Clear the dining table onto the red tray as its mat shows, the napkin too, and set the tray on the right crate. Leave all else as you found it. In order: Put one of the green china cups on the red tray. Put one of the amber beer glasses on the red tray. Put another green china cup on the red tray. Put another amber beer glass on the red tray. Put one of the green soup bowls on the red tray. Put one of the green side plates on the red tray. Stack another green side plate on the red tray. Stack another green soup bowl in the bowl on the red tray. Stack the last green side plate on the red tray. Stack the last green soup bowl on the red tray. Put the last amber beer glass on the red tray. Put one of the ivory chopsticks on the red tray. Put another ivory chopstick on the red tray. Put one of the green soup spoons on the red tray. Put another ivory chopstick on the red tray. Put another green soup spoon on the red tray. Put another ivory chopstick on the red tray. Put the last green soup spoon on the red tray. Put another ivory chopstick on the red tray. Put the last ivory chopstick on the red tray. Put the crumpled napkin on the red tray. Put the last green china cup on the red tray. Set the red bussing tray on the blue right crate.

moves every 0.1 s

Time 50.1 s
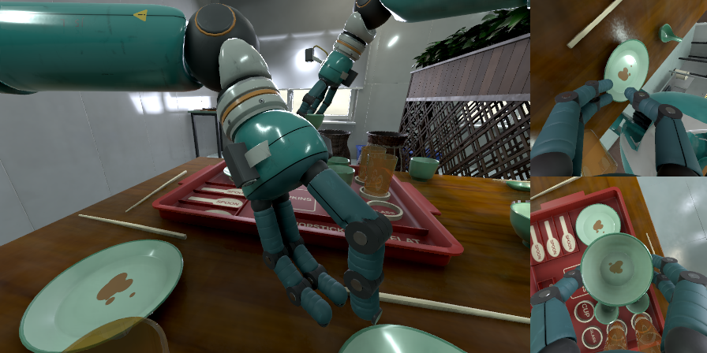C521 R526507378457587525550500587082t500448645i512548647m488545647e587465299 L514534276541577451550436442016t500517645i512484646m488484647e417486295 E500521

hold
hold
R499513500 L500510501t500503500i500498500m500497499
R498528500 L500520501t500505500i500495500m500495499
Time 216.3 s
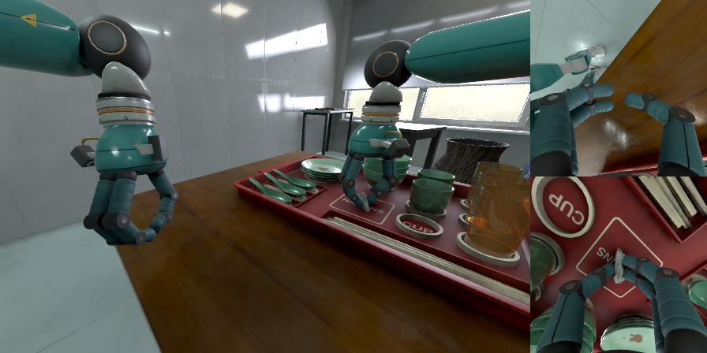C521 R551543341500600500400500497018t500482647i512518648m488517647e605479289 L461543305508597478514521597013t500516629i512486631m488486631e391474283 E500521

R500486500t500471499i500528499m500529499e501490501
R500473500
R501458501m500509499
R504451500499503500500
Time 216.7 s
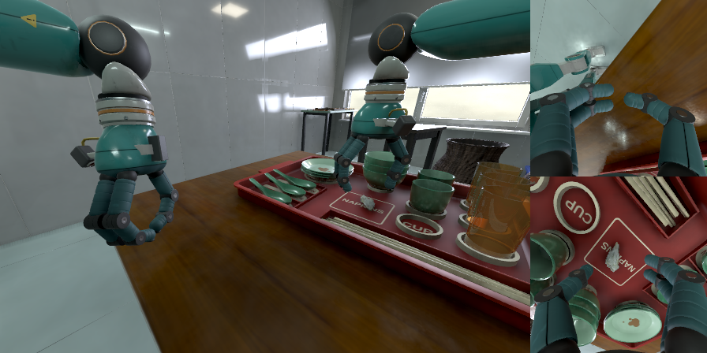C521 R551532341500600501400500497074t500454646i512545647m488545647e606474289 L461543305508597478515521597013t500516629i512486631m488486631e391474283 E500521

R519456498499509500500
R537467496500515500500i500501500
R550482495500518500500
R556494494500518500500e529488474
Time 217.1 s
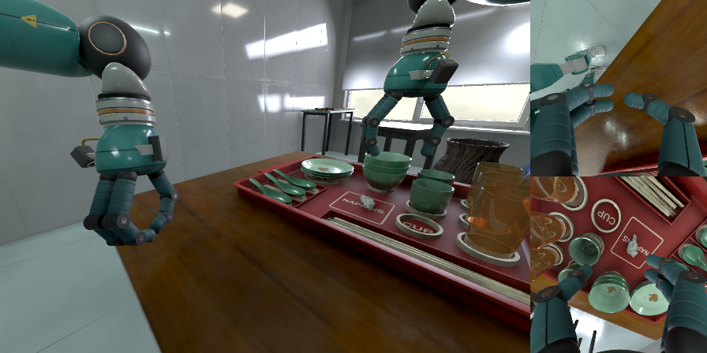C521 R565517339500600500401500517075t500453646i512546647m488546647e614466283 L461543305508597478515521597013t500516629i512486631m488486631e391474283 E500521

R558499493500518500500
R558498493500518500500
R558499493500518500500
R558499493500518500500
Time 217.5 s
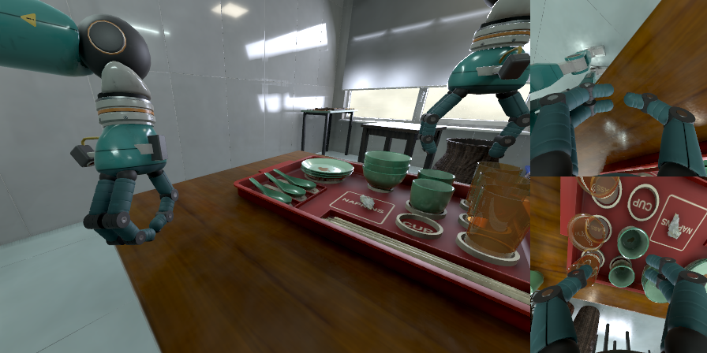C521 R591517336500600500410500543075t500453646i512546647m488546647e626462270 L461543305508597478514521597013t500516629i512486631m488486631e391474283 E500521

R558499493500518499500
R558499493500518499500
R559499493500518500500
R559498493500518500500e508491485
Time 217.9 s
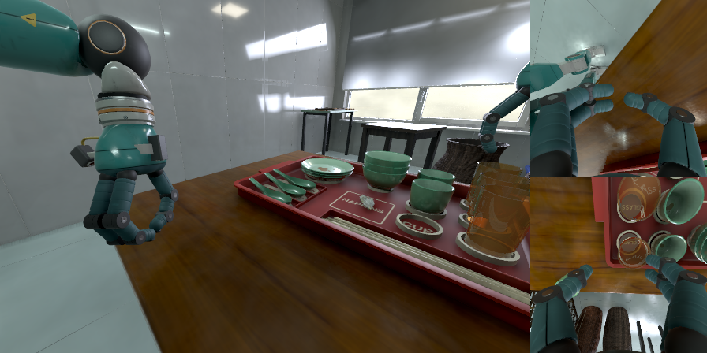C521 R616516333500600500425499566075t500453646i512546647m488546647e632459260 L461543305509597478515521597013t500516629i512486631m488486631e391474283 E500521

R558498493500518499500
R558499493500518499500
R557501493500518499500
R555503494500517499500
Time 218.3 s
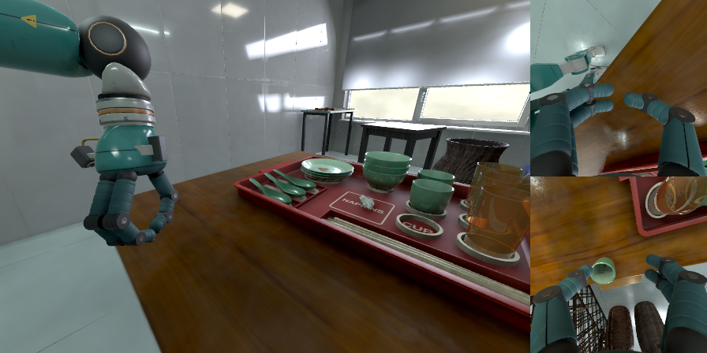C521 R642516330500600500446500584075t500453646i512546647m488546647e633458256 L461543305508597478515521597013t500516629i512486631m488486631e391474283 E500521

R543516495500512499500
R528528496500507499500
R514524498500504499500
R504514500
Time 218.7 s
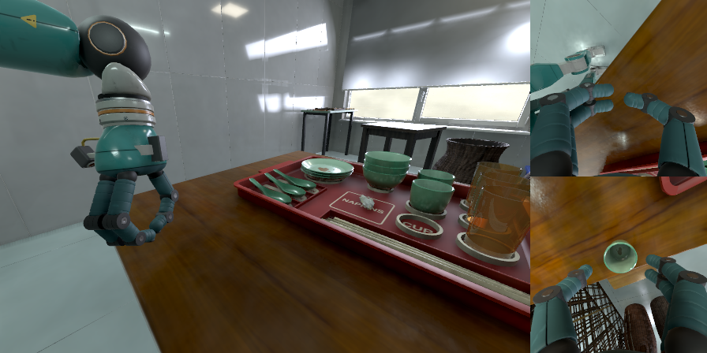C521 R656525329500600500458500591075t500453646i512546647m488546647e633462258 L461543305508597478515521597013t500516629i512486631m488486631e391474283 E500521

R500507500
R499503500
R500501500
hold
hold
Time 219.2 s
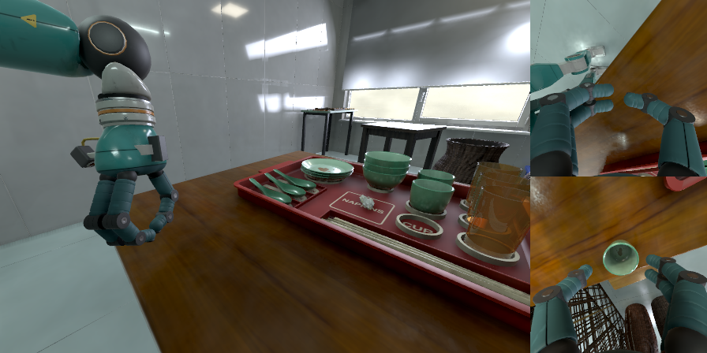C521 R656527329500600500458500591075t500453646i512546647m488546647e633463258 L461543305508597478514521597013t500516629i512486631m488486631e391474283 E500521

hold
R500508501
R500517502
R500520502
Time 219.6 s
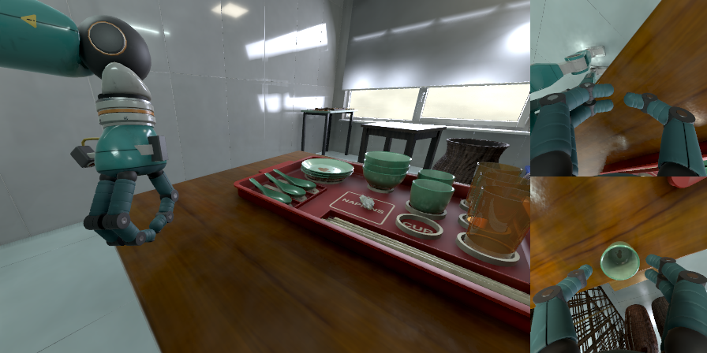C521 R656531329500600500458500591075t500453646i512546647m488546647e633465258 L461543305508597478515521597013t500516629i512486631m488486631e391474283 E500521

R500518501
R499515500
R500510500e499500501
R500505500
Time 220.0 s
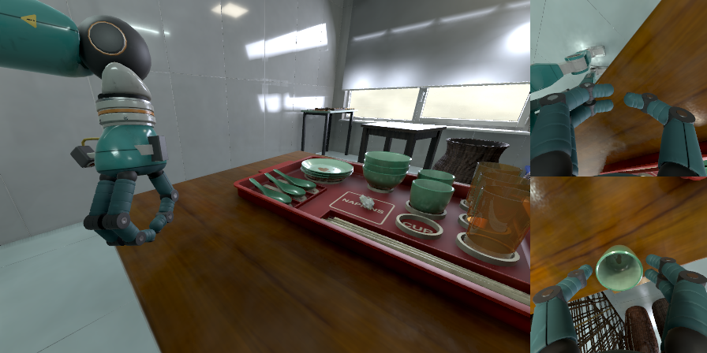C521 R656537330500600500458500591075t500453646i512546647m488546647e632467259 L461543305508597478515521597013t500516629i512486631m488486631e391474283 E500521

hold
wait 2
Rt500508500i500492500m500492500
R500501500t500511500i500488500m500488500
Rt500511500i500488500m500488500
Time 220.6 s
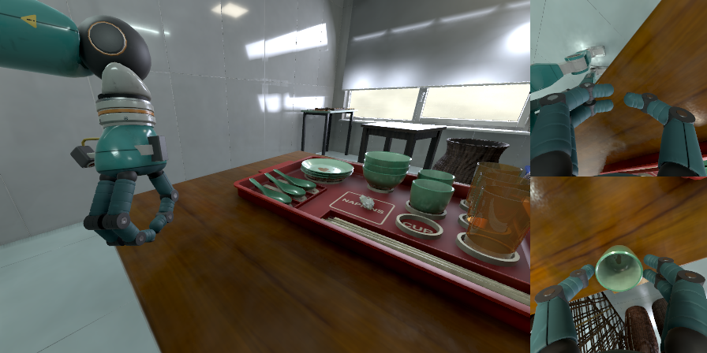C521 R656537330500600500458500591064t500459646i512540647m488541647e632467259 L461543305508597478515521597013t500516629i512486631m488486631e391474283 E500521

R500502500t500504500i500497500m500497500
Rt500515497i500489498m500489498
R500500500t500527492i500480495m500480495
R500490500t500532488i500475493m500475493
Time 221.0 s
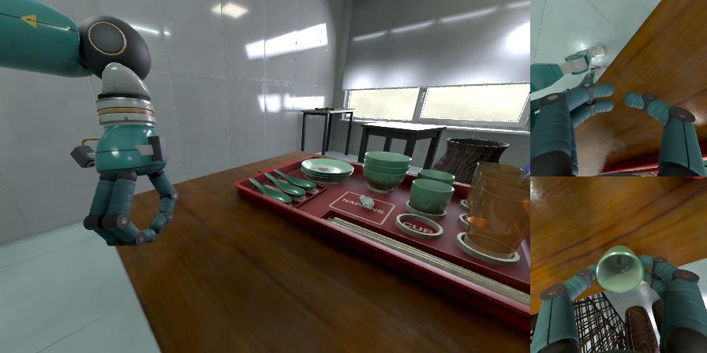C521 R656538330500600500458500591052t500466645i512534646m488535646e632467260 L461543305508597478515521597013t500516629i512486631m488486631e391474283 E500521

R500476500t500528491i500478495m500477495
R500460501t500526492
R497450501500498500500t500523494i500480496m500479496
R486448499500491501500t500521494i500481496m500480496
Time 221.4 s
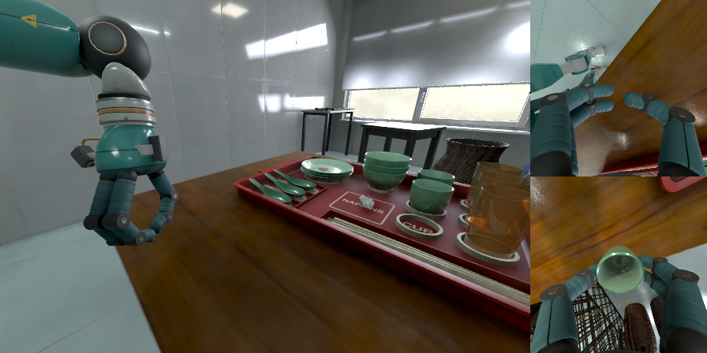C521 R655522330500600500457500590051t500467645i512534646m488535646e633461258 L461543305508597478515521597013t500516629i512486631m488486631e391474283 E500521

R471453498500484501500t500520495i500482496m500482496
R455470497500480500500t500519496i500483497m500483497
R443487496499478500500i500484497
R437496495499478501500t500518496m500484497
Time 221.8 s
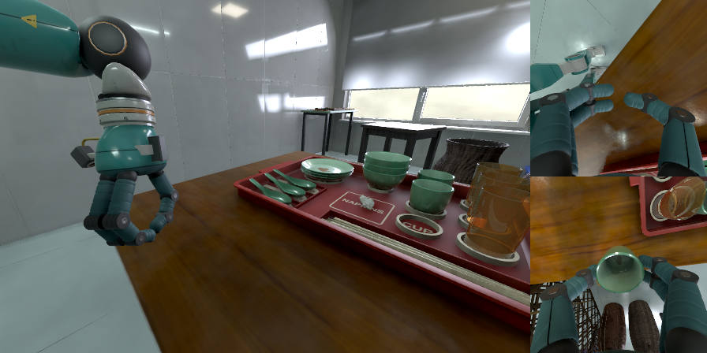C521 R637508328501600500433500574051t500466645i512534646m488534646e634455253 L461543305508597478515521597013t500516629i512486631m488486631e391474283 E500521

R436498496500478501500i500485497e499493499
R437498495500478501500i500486498m500485497e497496506
R437498495499478501500t500518496
R437498495499479501500
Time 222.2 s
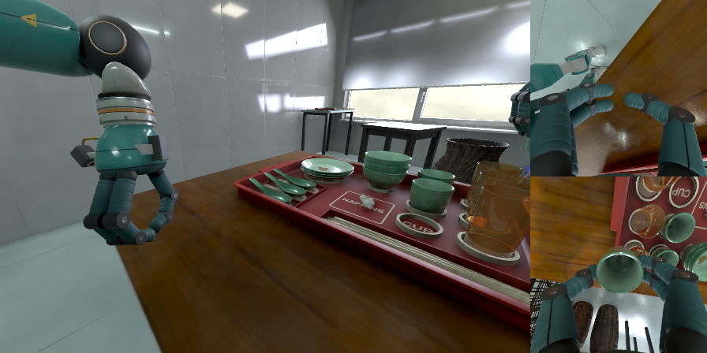C521 R609507325501600500412501548051t500466645i512534646m488534646e633453255 L461543305508597478514521597013t500516629i512486631m488486631e391474283 E500521

R437497496500479501500
R437498495500478501500t500517496m500486497
R437501495500478501500i500487497
R441510496499478501500e483510529
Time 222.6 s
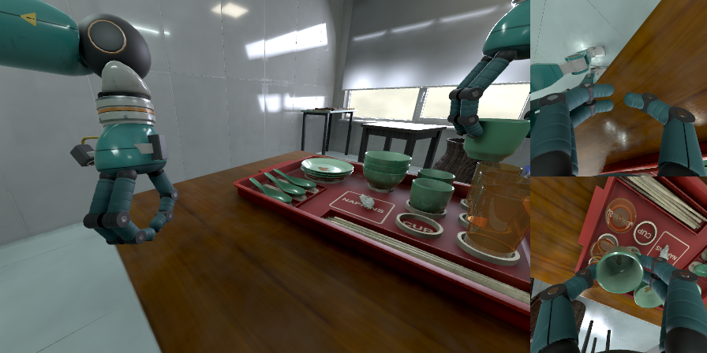C521 R582506323501600501401501517051t500465645i512534647m488534646e628457265 L461543305508597478515521597013t500516629i512486631m488486631e391474283 E500521

R448522496499480501500
R465536496500487501500
R483543497
R494532499
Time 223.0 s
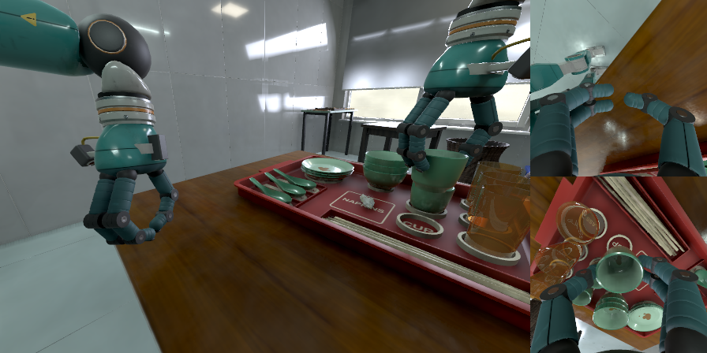C521 R566521321500600500400500497051t500465645i512534646m488534646e623464274 L461543305508597478515521597013t500516629i512486631m488486631e391474283 E500521

R499516500
R500507500
R500503500
hold
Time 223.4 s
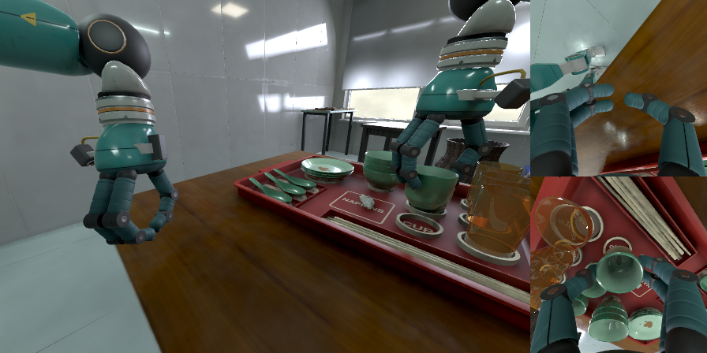C521 R565525322500600500400500497051t500465645i512534646m488534646e623467274 L461543305508597478515521597013t500516629i512486631m488486631e391474283 E500521

R501500500
hold
hold
R501509499
R503518499
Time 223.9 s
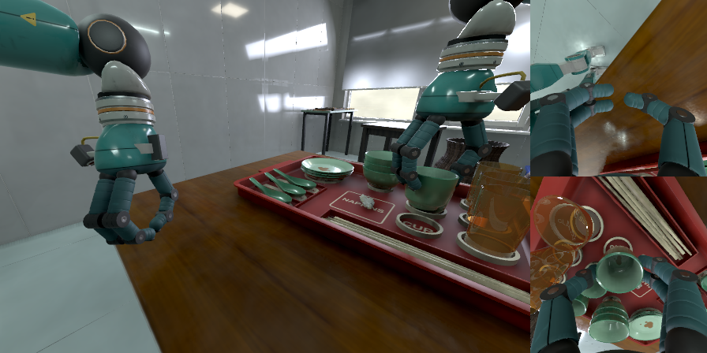C521 R566527322500600500400500498051t500465645i512534646m488534646e623467273 L461543305508597478514521597013t500516629i512486631m488486631e391474283 E500521

R502520499500499500500
R501517500
R500514500
R500510500
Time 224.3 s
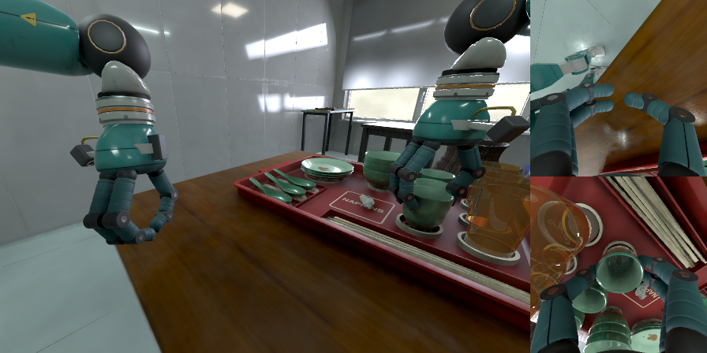C521 R566535321500600500400500497051t500465645i512534646m488534646e623471273 L461543305508597478514521597013t500516629i512486631m488486631e391474283 E500521

R500506500
hold
hold
hold
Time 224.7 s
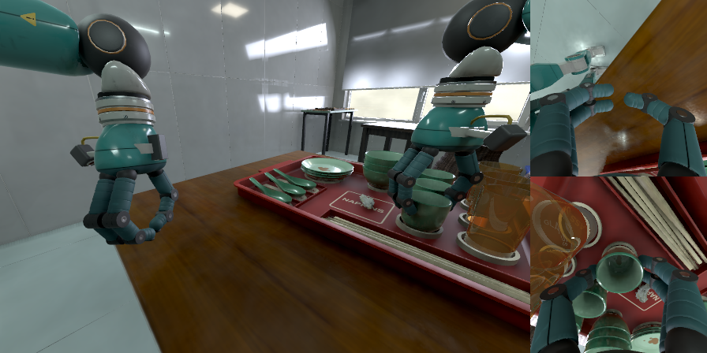C521 R566536321500600500400500497051t500465645i512534646m488534646e623471273 L461543305508597478515521597013t500516629i512486631m488486631e391474283 E500521

R500499500t500509499i500493499m500493499 L495497507505506500500
Rt500501500i500499500m500499500 L490494514511513499500
R500498500t500499500i500501500m500501500 L485492521515519497500
R500496500t500498500i500503500m500503500 L481491525518523495500
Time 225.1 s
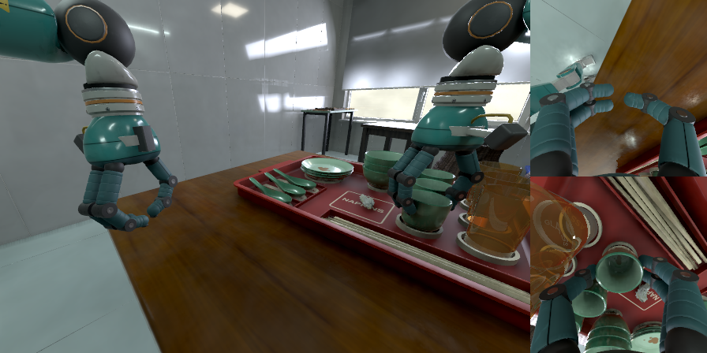C521 R566536321500600500400500497055t500463646i512535647m488536647e623471273 L456540312508599493536503593013t500516629i512486631m488486631e388472281 E500521

R500485500t500497500i500504500m500504500 L479489527519525493500
R500473500500501500500t500492500i500508500m500508500 L478489528519526492500
R501464501500504499500t500488500i500510500m500511500e500482500 L478490528518526490500
R503463501500509497500t500491500m500508500e498481502 L479490528517526488500
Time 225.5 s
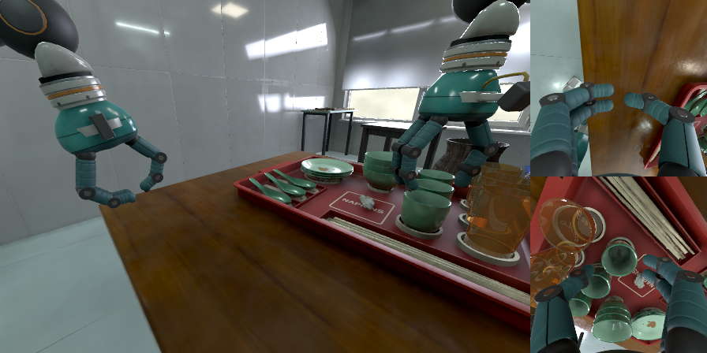C521 R567524322501600501400501501073t500454646i512543647m488545647e623467273 L447536325524596514567473569013t500516629i512486631m488486631e378468270 E500521

R506473501499518495500t500496500m500504500 L479490529515525486500
R509485501498526493500 L479491528513525485500
R511490502498530492500 L478490529512524484500e493514489
R511492502497531492500 L478491530511524484500e500527498
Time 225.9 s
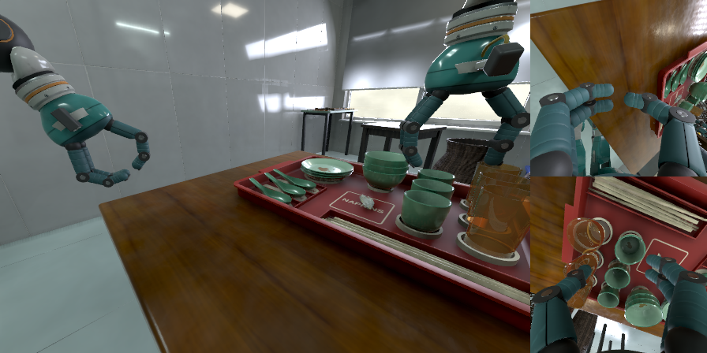C521 R571516322511599495409511539077t500452646i512546647m488547647e622463275 L438531337551584517577446535013t500516629i512486631m488486631e373469262 E500521

R509493502496531492500 L480492528509524484500e508533508
R508494502495529493500 L481492527507523483500
R508496502494529493500e491493509 L483495523505520485500
R508496502494531494500e491487508 L487494519504516488500
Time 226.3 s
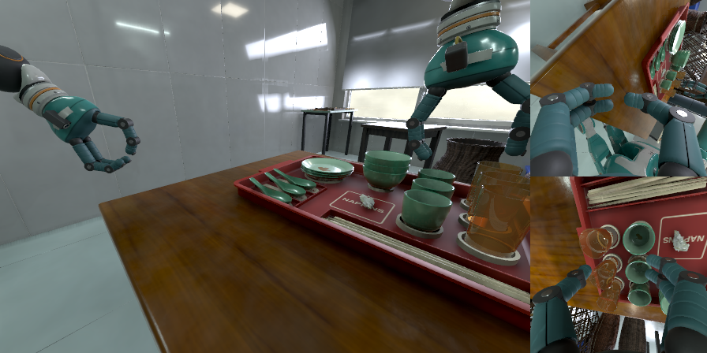C521 R575514322516597481437525574077t500452646i512546647m488547647e618461279 L431527348573568504568427506013t500516629i512486631m488486631e379482270 E500521

R506497503493532495500e491485507 L492497512502511492500
R505498503492533495500e491491507 L497499505
R503498503492533496500e492504508
R502498503492532498500 L499500500
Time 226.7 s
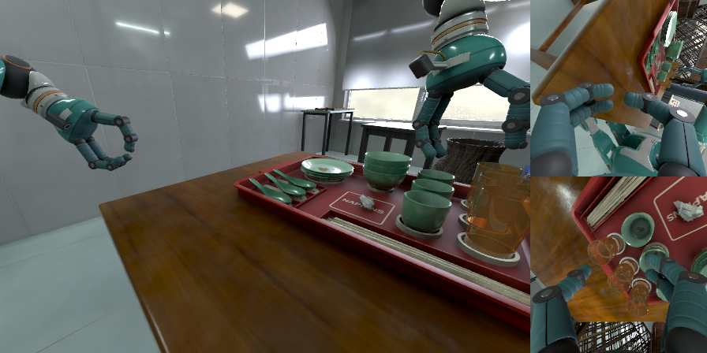C521 R576513323507593463481538591077t500452646i512546647m488547647e614458282 L429527350577564500564423500013t500516629i512486631m488486631e385484275 E500521

R501499504491532499500
R499499506491532500500
R498500507492533501500
R497499508492533501500
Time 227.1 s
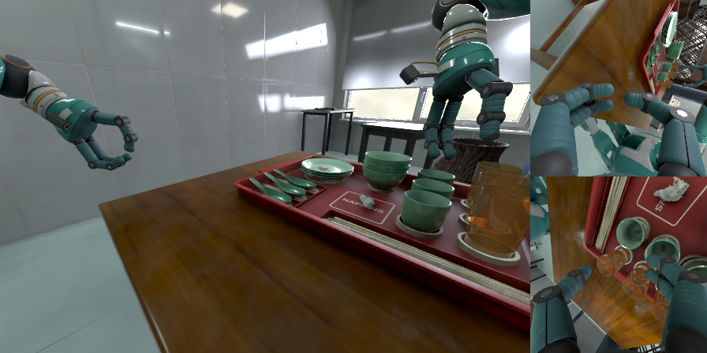C521 R575512326485587452525550583077t500452646i512546647m488547647e612462284 L429527350577564500564423501013t500516629i512486631m488486631e385484275 E500521

R496498509492532503500
R496499511493532504500
R496499513493533505500e506503494
R496499515494533506500e508502493
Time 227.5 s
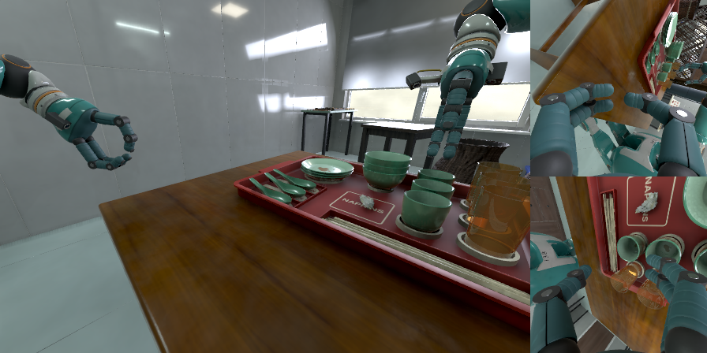C521 R573511331456579457556561555077t500452646i512546647m488547647e613464283 L429527350577564500564423501013t500516629i512486631m488486631e385484275 E500521

R497500517495533507500e511504490
R498499519496532507500
R498499521497532508500
R499499522498533509500
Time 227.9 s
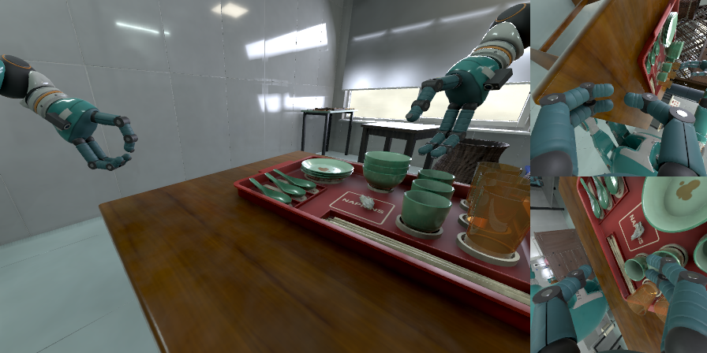C521 R571510340432570480567571520077t500452646i512546647m488547647e618466279 L429527350577564500564423501013t500516629i512486631m488486631e385484275 E500521

R501499521499529508500
R503499519499521506500
R502499514500513503500
hold
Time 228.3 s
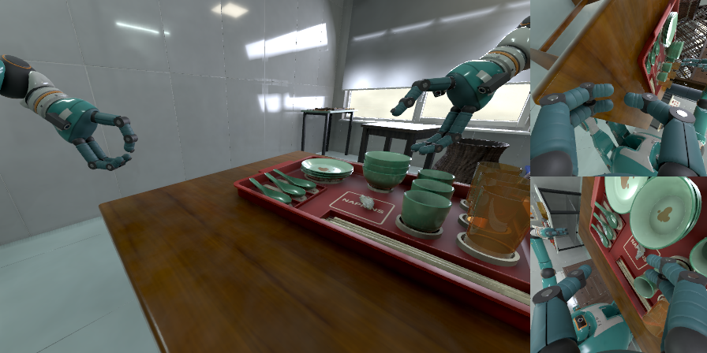C521 R571510348424565499565576500077t500452646i512546647m488547647e623467274 L429527350577564500564423501013t500516629i512486631m488486631e385484275 E500521

hold
R500500500500500500500
hold
Lt500502502i500497502m500497502
Lt500515512i500485511m500485511
Lt500536519i500464518m500464518
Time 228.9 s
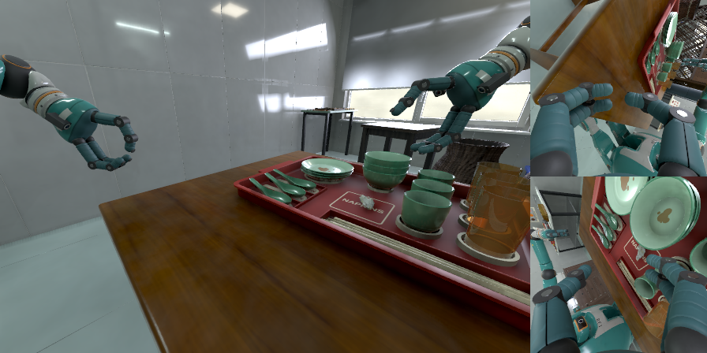C521 R571510348424564500564576500077t500452646i512546647m488547647e623467274 L429527350577564500564423501019t500519633i512482634m488482634e385484275 E500521

Lt500548514i500451514m500451514
Lt500543505i500455505m500455505
hold
Lt500514498i500487498m500487498
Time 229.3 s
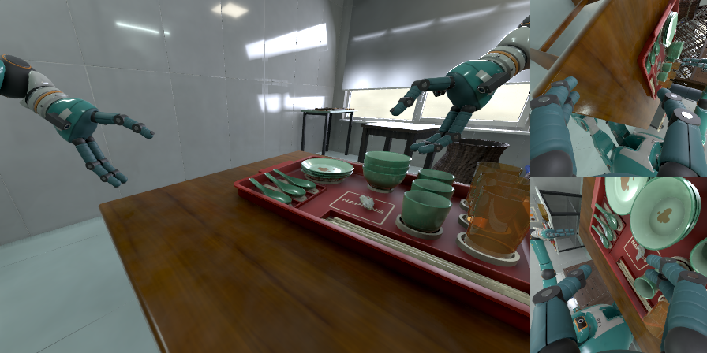C521 R571510348424565500565576500077t500452646i512546647m488547647e623467274 L429527350577564500564423501121t500569647i512431648m488431648e385484275 E500521

Lt500506498m500495499
Lt500503499
hold
Rt500509500i500492500m500492500 Lt500492500i500508500m500509500
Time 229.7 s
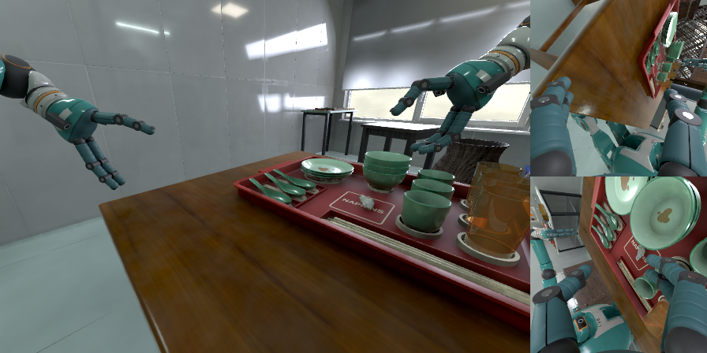C521 R571510348424565500565576500077t500452646i512546647m488547647e623467274 L429527350577564500564423501126t500575645i512426647m488426647e385484275 E500521

R501500500t500512500i500488500m500488500 L499499500t500488500i500512500m500512500
Rt500511500i500488500m500488500 Lt500488500i500511500m500511500
Rt500511500i500488500m500488500 Lt500491499i500510499m500510499
Rt500512500i500488500m500488500 Lt500493500i500510500m500511500
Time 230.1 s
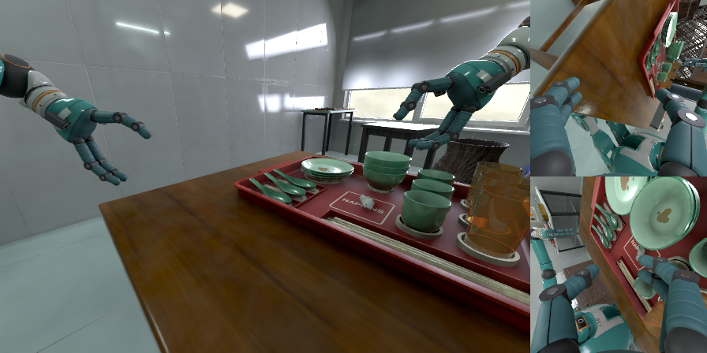C521 R571510348424564500564576500053t500464646i512534647m488534647e623467274 L429527350577564500564423501105t500561646i512439647m488439647e385484275 E500521

Rt500509498i500494499m500494499 Lt500494500i500511500m500511500
Rt500503500i500498500m500497500 Lt500494500i500511500m500512500
Rt500507498i500495499m500495499 Lt500494500i500511500m500511500
Rt500517495i500487497m500487497 Lt500493500i500511500m500511500
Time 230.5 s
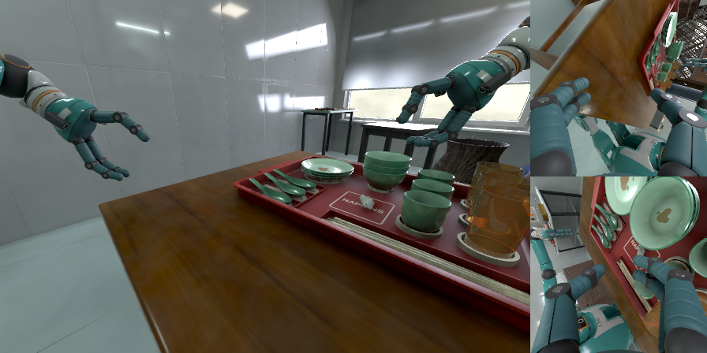C521 R572510348424565500565576500037t500473645i512527646m488527646e623467274 L429527350577564500564423501084t500554646i512452647m488453647e385484275 E500521

Rt500505499i500496499m500496499 Lt500492500i500511500m500512500
Rt500511497i500491498m500490498 Lt500492500i500512500m500512500
Rt500490503i500505502m500505502 Lt500491500i500512500m500512500
Lt500491500i500512500m500512500
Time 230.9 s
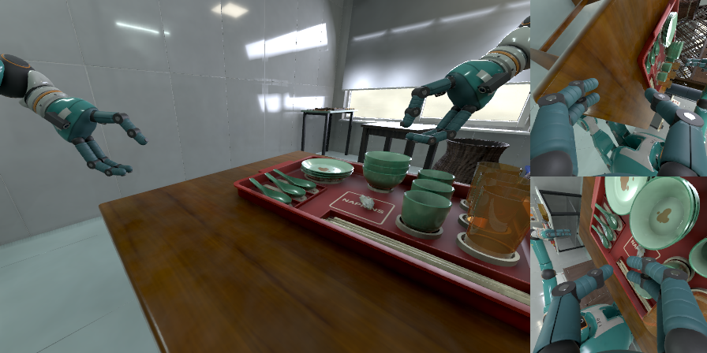C521 R572510348424565500565576500018t500484643i512519645m488518645e623467274 L429527350577564500564423501062t500545646i512465647m488466647e385484275 E500521

Rt500490503 Lt500491500i500505500m500505500
Lt500488500i500506500m500505500
Lt500488500
Lt500497499i500505499m500505499
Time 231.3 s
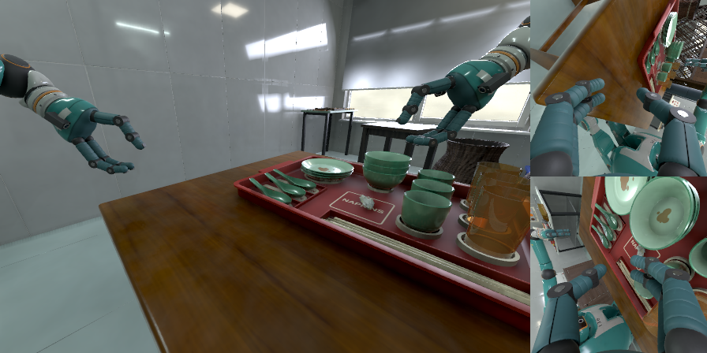C521 R572510348424565500565576500033t500474645i512524646m488524647e623467274 L429527350577564500564423501042t500532646i512473647m488473647e385484275 E500521

Lt500486496i500513497m500513497
Lt500496499i500503499m500503499 B500501497
Lt500486497i500509498m500508498 B502505490
Lt500502502i500494502m500494502 B504510479
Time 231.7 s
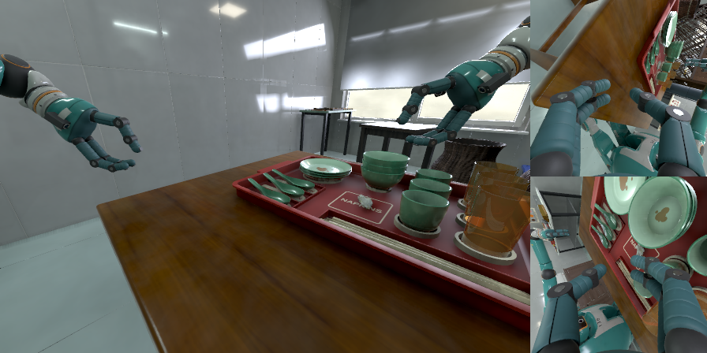C521 R571510348424564500564576500033t500474645i512524646m488524647e622467274 L429527350576564500564424501026t500523644i512481645m488481645e385484276 E500521

L499501501i500494501m500494501 B507515468
R499500500 B509520458
B512524449
Li500499500 B513527441
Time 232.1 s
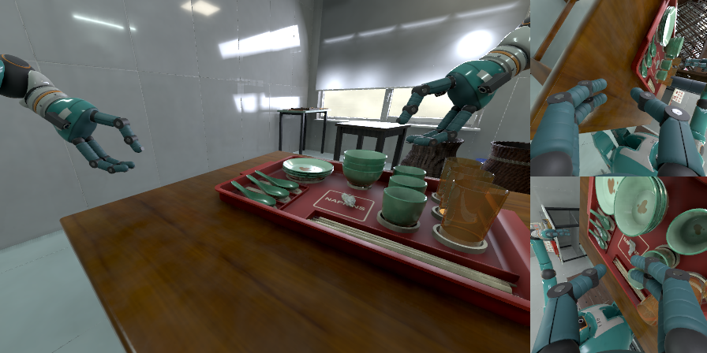C521 R572510348424564500564576500033t500474645i512524646m488524647e623467274 L429527350577564500564423501033t500526646i512475646m488475646e385484276 E500521

B515530434
B516532429
B517534426
B518535424
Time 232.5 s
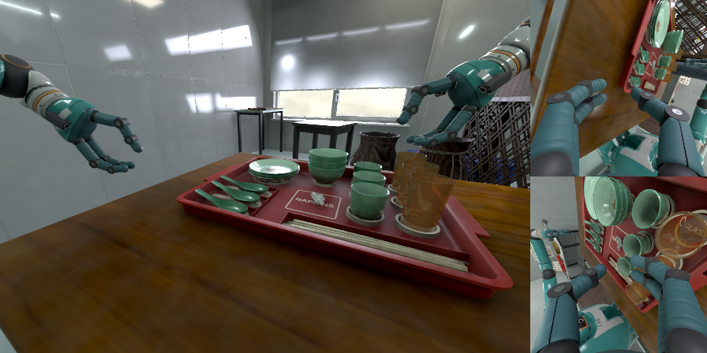C521 R572510348424564500564576500033t500474645i512524646m488524647e623467274 L429527350577564500564423501034t500526646i512475646m488475646e385484276 E500521

B518535423
B518534424
B517533427
B516531431
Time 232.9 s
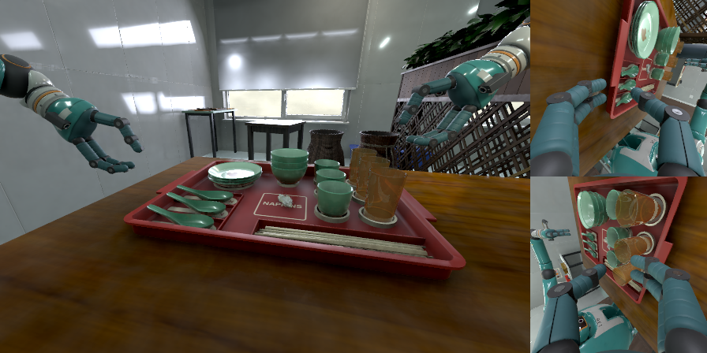C521 R572510348424564500564576500033t500474645i512524646m488524647e623467274 L429527350577564500564423501034t500526646i512475646m488475646e385484276 E500521

B514529437
B512526444
B510522453
B508517463
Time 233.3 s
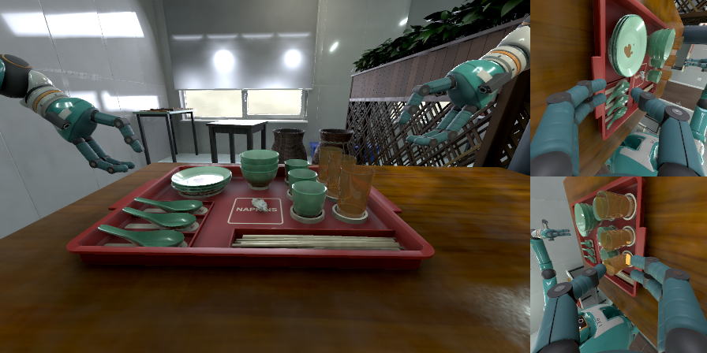C521 R572509348424565500565576500033t500474645i512524646m488524647e623467274 L429527350577564500564423501034t500526646i512475646m488475646e385484276 E500521

B506512473
B503507483
hold
hold
